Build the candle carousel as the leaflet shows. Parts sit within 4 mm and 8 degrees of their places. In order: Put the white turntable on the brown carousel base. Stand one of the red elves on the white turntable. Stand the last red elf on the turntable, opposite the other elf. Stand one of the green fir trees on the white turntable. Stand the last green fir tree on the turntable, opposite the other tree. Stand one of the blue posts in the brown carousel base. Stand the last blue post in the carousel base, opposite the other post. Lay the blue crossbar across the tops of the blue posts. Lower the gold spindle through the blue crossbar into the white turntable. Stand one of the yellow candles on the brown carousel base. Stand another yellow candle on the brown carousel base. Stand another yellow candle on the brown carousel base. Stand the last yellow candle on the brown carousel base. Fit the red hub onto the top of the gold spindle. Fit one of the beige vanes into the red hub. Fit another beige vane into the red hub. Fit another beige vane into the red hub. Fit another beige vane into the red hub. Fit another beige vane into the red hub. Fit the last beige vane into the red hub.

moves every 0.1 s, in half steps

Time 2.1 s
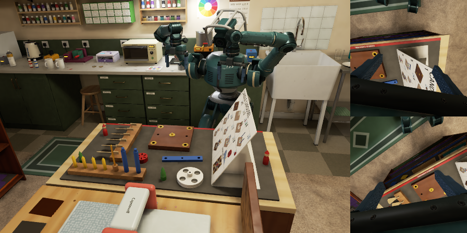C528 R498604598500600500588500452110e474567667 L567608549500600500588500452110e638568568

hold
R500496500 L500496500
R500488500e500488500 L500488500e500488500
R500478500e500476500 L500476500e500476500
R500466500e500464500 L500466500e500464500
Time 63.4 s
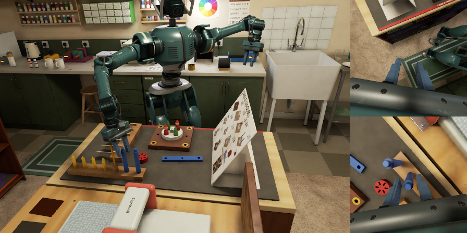C528 R441653457520597483437500423033e411581537 L599603591478595478429500571032e620559678

R500532500
R500522500
R500510500
hold
hold
hold
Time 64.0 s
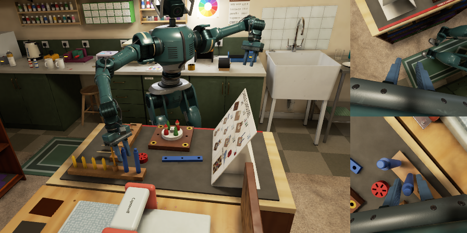C528 R442657457520596483437500423033e412583536 L599603591478595478429500571032e620559678

R500500500499500498466
hold
R498500501500500500500
hold
hold
hold
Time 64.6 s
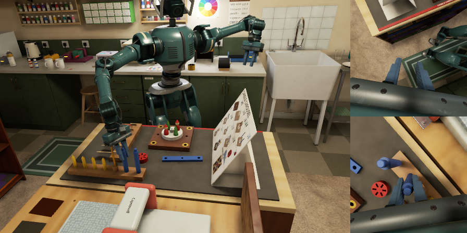C528 R441657457521596483437500423018e411583536 L599603591478595478429500571032e620559678

R500496500
R500478500
R502458503
R510448523500492500500
R520454545500482500500
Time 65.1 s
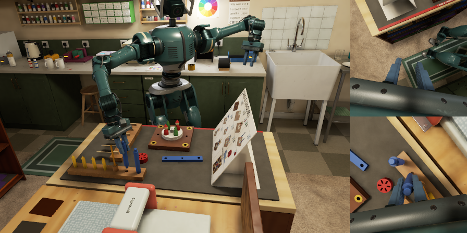C528 R443649460521596483440499420018e408580538 L599603591478595478429500571032e620559678

R529470571500474500500
R537488588502468499500
R539498594502464499500
R538498589502464499500
R536498583500464500500
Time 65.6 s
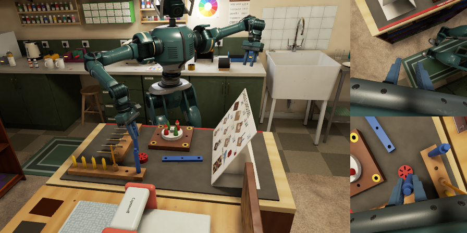C528 R452646482525596490465499406018e395577547 L599603591478595478429500571032e620559678

R535498582501462502500
R532500581503462500500
R531500580502462499500
R532500578502464499500
R534498580500464500500
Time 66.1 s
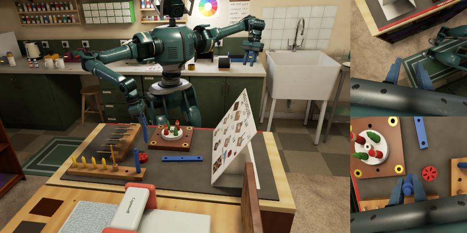C528 R460645503527596499498499400018e390577552 L598603591478595478429500571032e620559678

R535498584501464502500
R534498587501464502500
R535500589502466499500
R533502586502470499500
R528514569502476499500e504496495
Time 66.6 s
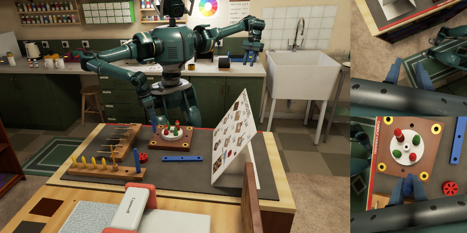C528 R469646526525597507528499404018e388578554 L599603591478595478429500571032e620559678

R522524551500480500500
R511526527
R504524512500494500500
R501514502
hold
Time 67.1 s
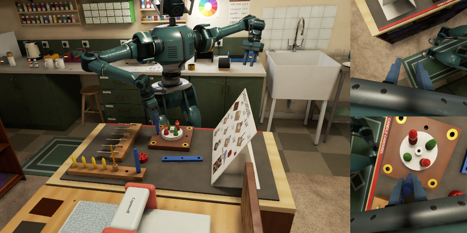C528 R471651531525596509536499407018e390578552 L599603591478595478429500571032e620558678

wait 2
R499502498
R499506498502500499500
R498510501
R500512503
R500520500
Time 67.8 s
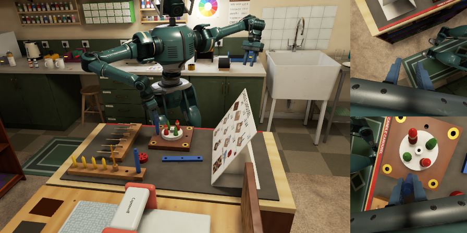C528 R471653531525596509536500407018e390578552 L599603591478595478429500571032e620558678

R500526500
R500518500
hold
R500502500
hold
R500502500500500500515
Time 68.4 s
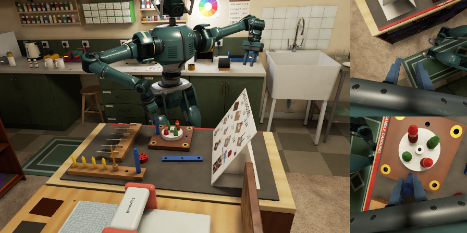C528 R471656531525596509536500407018e391579552 L599603591478595477429500571032e620558678

hold
hold
hold
R500498500
R500484500
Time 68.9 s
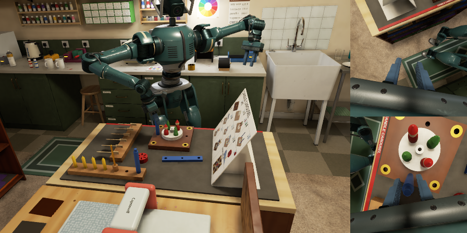C528 R471656531525596509536500407033e391579552 L599603591478595478429500571032e620558678

R500464500
R500438500
R500422493500502500500
R494428462502514499500
R486448430500526497500
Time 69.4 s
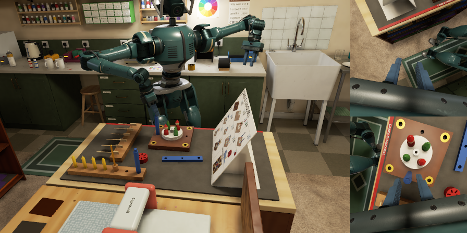C528 R470641528526596508532500405033e388577554 L599603592478595477429500571032e620558678

R482476411502534496500
R480494405502536496500
R481502406499538496500
R482504411499538496500
R484504414499538496500e517494482 Le498500501
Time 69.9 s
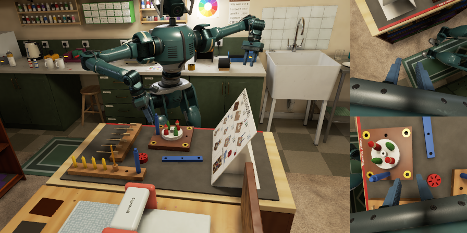C528 R466638504531595500500500400033e391576551 L599603591478595478429500571032e620558678

R484504417499538496500
R484502417498538497500
R482504418498540497500
R481504413498540497500
R479502410498538497500
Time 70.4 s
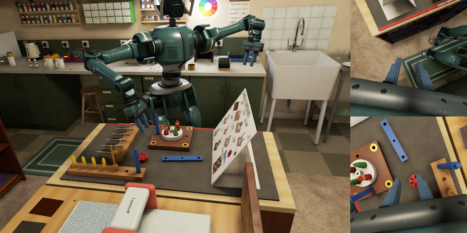C528 R461639482532594488465500406033e396576546 L599603591478595477429500571032e620558678

R480502405496538495500
R479504403496536495500
R480504415498530497500
R482502428497524500500
R488502449497516500500
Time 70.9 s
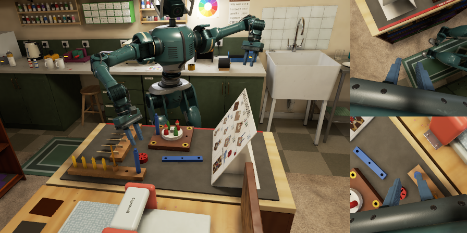C528 R456640459530593477439501420033e407577538 L599603591478595478429500571032e620558678

R494502466
R498500484498502501500
hold
hold
hold
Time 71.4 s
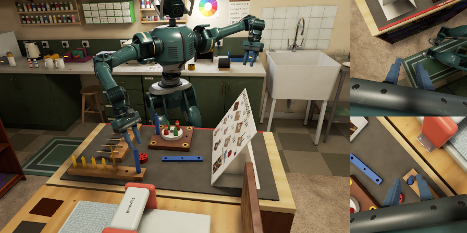C528 R456640455529592476437500423033e410578536 L599603591478595478429500571032e620558678

R500514500
R500530500
R500548500
R500556500
R498556501
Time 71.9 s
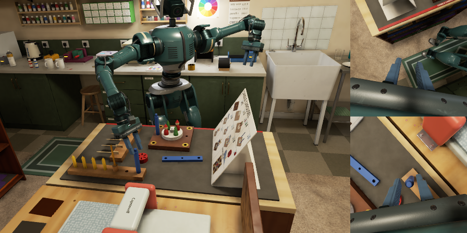C528 R456649454529592476437500423033e412581536 L599603591478595478429500571032e620558678

R498548501e512512493
R500534500
R502520499
R500510500
hold
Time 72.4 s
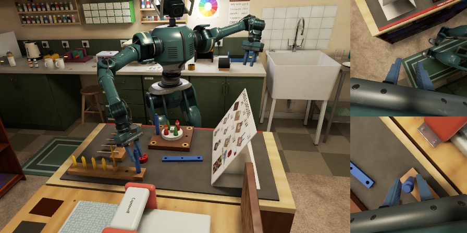C528 R455657455529592476437500423033e414584535 L599603591478595478429500571032e620558678

hold
hold
R500500500500500500466
hold
hold
hold
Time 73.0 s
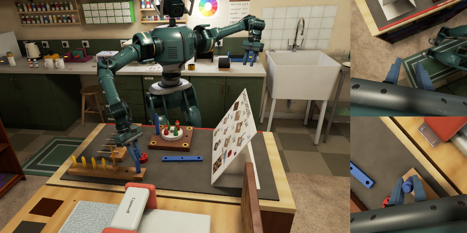C528 R456657455529592476437500423018e414584535 L599603591478595478429500571032e620558678

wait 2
R500488500
R500466500
R505444506500496500500
R515430519500490500500
R533434540500482500500
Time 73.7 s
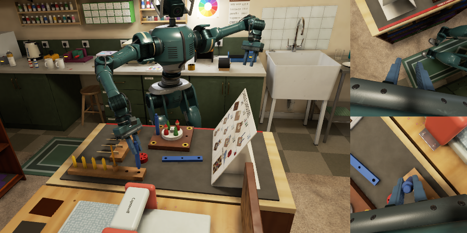C528 R457647456530592476439499421018e411579537 L599603591478595478429500571032e620558678

R551452564502474499500
R568472582502468499500
R571488586500464500500
R571498589500462500500
R570500588502462499500
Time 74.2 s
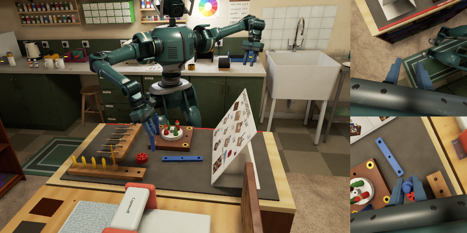C528 R473640477535592485464499407018e404576540 L599603591478595478429500571032e620558678

R567502584502462499500
R567500584500460500500e508494494
R567500584500460500500e511494491
R567500584502462499500e517498487
R567502587503462500500e526502488
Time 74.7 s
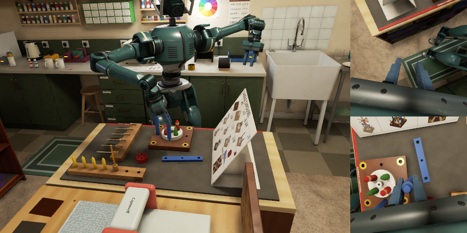C528 R490640499538592499499499400018e406576539 L598603592478595478429500571032e620558678

R567498587500462500500e531498484
R567504587500464500500e535500480
R566514586500468500500e541504478
R556530570502474499500e541510481
R538544549502480499500e536514485
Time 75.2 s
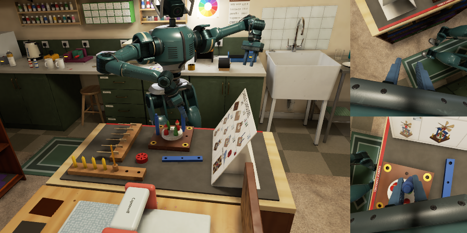C528 R507643521537592510529499404018e416577534 L599603591478595478429500571032e620558678

R521546527500488500500
R509536511500494500500
R501522502
R497510500500498500500
hold
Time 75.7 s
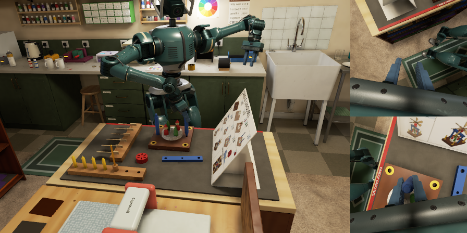C528 R510651525536592513535500406018e419579533 L599603591478595478429500571032e620558678

R500498500
hold
hold
R500502500
R500506500
R500510500
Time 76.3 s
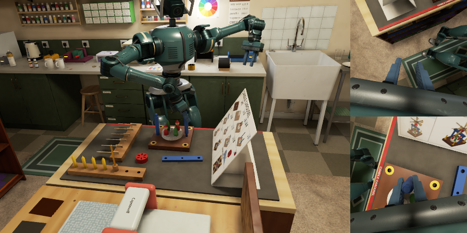C528 R510651525536592513535500406018e419580533 L599603591478595478429500571032e620558678

R500512500
R500520500
R500526500
R500520500
hold
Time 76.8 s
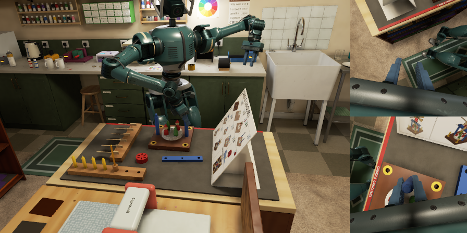C528 R510656525536592513535500406018e420582532 L599603592478595477429500571032e620558678

hold
R500502500500500500527
hold
hold
hold
hold
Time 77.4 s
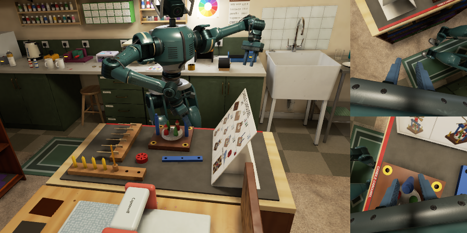C528 R510656525536592513535500406045e420582532 L599603591478595478429500571032e620558678

hold
R500490500
R500474500
R500450497
R500426497
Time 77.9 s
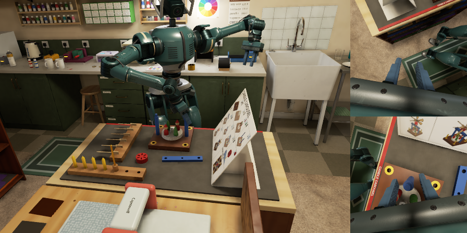C528 R510651525536592513535500406045e419580533 L599603591478595478429500571032e620558678

R497426482498504501500
R491448452498510504500
R485482421499514508500
R484512404499516508500
R482534401497520510500e533506487
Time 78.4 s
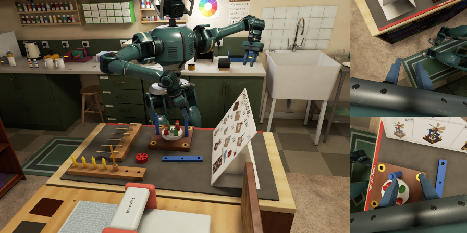C528 R507641510533594509527500404045e420576532 L599603591478595478429500571032e620558678

R481548403497522512500e539508488
R482556408497522512500e547512486
R482568418497522512500e549526488
R486578430497522512500e553532490
R489588446499520511500
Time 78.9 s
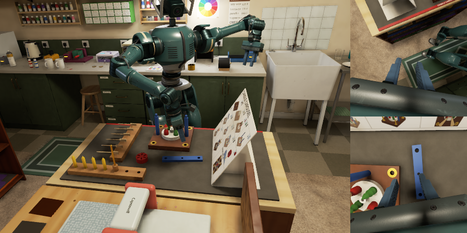C528 R503657488523597502507500400045e432581529 L598603592478595478429500571032e620558678

R492582463499516508500
R494572479499512506500
R497556490498508504500
R499538496
R499520498498502501500
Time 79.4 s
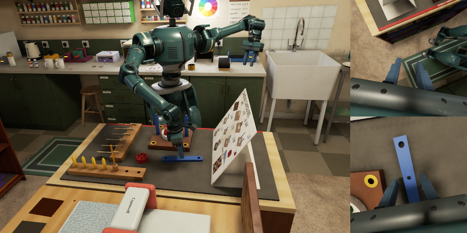C528 R502673482519598500498500400045e441590529 L599603591478595478429500571032e620558678

hold
R500502500
hold
hold
R500512500
R500524500
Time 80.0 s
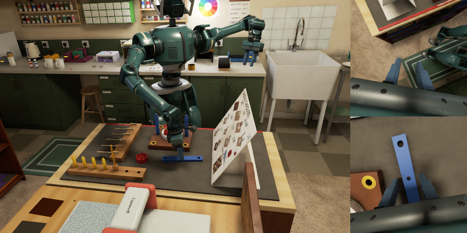C528 R502675482518598499497500400045e441591529 L599603591478595478429500571032e620558678

R501528502
R500522500
R500512500
R500504500
hold
hold
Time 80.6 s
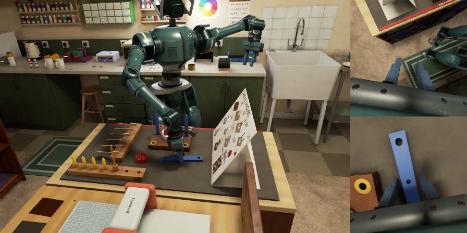C528 R502680482518598499497500400045e443593530 L599603591478595478429500571032e620558678

R500500500500500500460
R500500500500500500460
R500500500500500500460
R500500500500500500466
hold
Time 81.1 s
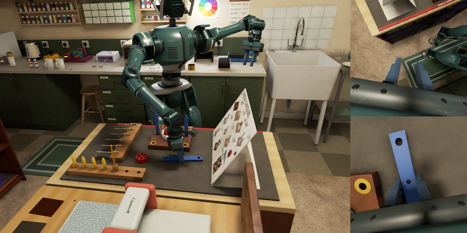C528 R502680482518598499497500400028e443593530 L599603591478595478429500571032e620558678

hold
R500498500
R500482500
R500462503500502500500
R497434515
R492414532500504500500
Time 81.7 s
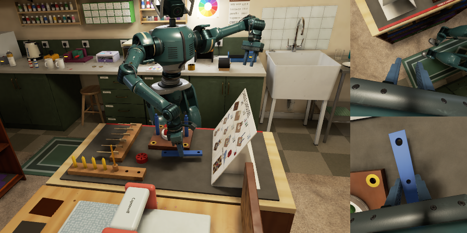C528 R501670484518598499496499400028e439589529 L599603591478595478429500571032e620558678

R486408551500506500500
R481416567503508500500
R478426577503508500500
R476432584501508502500
R475440589500506500500e437464523
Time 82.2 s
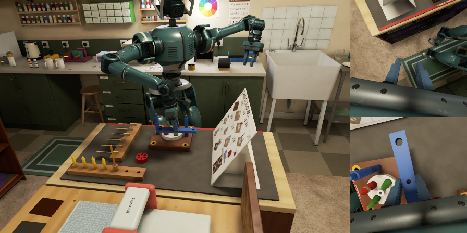C528 R496649503518598497489499401028e421576532 L599603591478595478429500571032e620558678

R477444591502506499500e441470525
R477446591503506500500e448478525
R476450587501506502500e455486524
R480468573501506502500e465490520
R483490561e474494515
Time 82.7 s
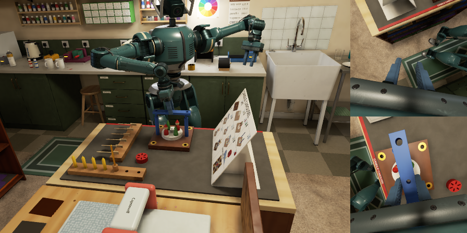C528 R490638524518598496484499401028e408571538 L599603592478595478429500571032e620558678

R491508534e488500507
R498516514
R500514503
hold
hold
hold
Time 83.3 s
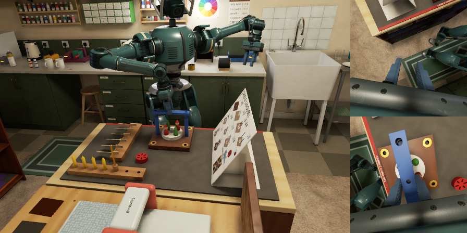C528 R489640528518598497484500401028e406571539 L599603591478595477429500571032e620558678

R500504500502500499500
R500506500
R500510500
R502512499
R502520499
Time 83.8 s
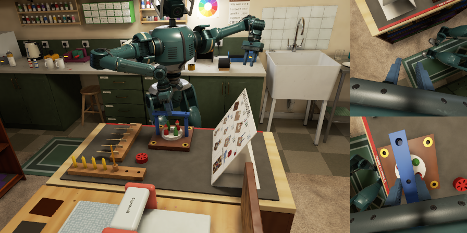C528 R489642527518598498484501401028e406572539 L599603591478595478429500571032e620558678

R500526500
R498518501
hold
R500502500
hold
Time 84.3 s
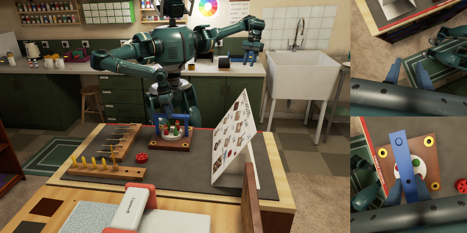C528 R489646527518598498484500401028e407573539 L599603591478595478429500571032e620558678

R500502500500502500510
R500502500500502500509
hold
hold
R500498500
R500490500
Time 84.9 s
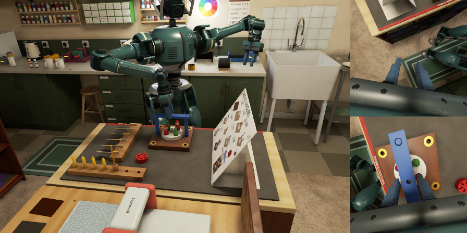C528 R489646527518598497483501401037e407573539 L599603591478595478429500571032e620558678

R496478495
R481466479499508498500
R463460458500516497500
R444472437500526497500
R433490426499530498500
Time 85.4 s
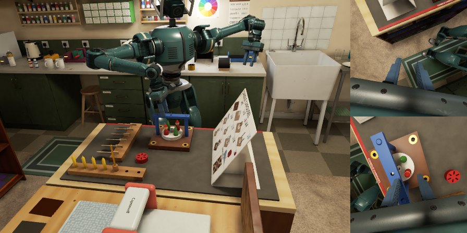C528 R480638517519598495470501405037e400572543 L598603591478595477429500571032e620558678

R429500421499534498500
R429500421499536498500
R433500426499536498500e477500520
R434500427497538500500e485496514
R437500427496538498500
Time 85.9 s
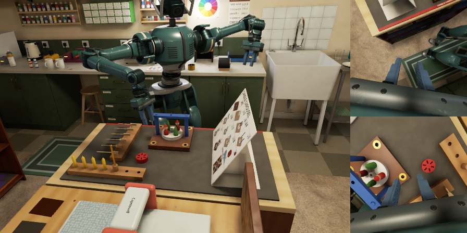C528 R463638497518598487441500420037e393573549 L599603591478595477429500571032e620558678

R436500426496538498500
R435500429498536497500
R435500429499536498500
R432500424497538500500
R430500422496536501500
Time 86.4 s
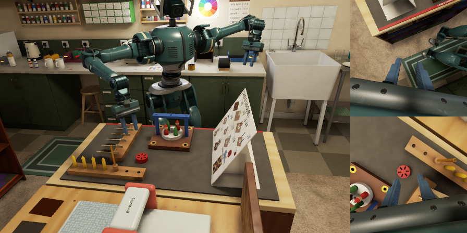C528 R445638478514597480417501444037e393574549 L599603591478595478429500571032e620558678

R432500424497532500500
R433500426497530500500
R443498435497524500500
R454500450497516500500e522494483
R468498464497510500500
